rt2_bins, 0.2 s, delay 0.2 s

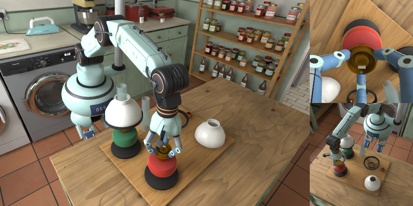R 631 -59 153, 0 0 -100, -99 -13 0, 45, tips 0 -30 146, 27 16 146, -27 15 146. Base. Camera 931 -365 633, -62 53 -58, 63 77 4

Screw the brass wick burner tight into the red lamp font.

0 128 128 127 127 128 156 161 128 123 129 133 131 129 123 131 129 128 128 128
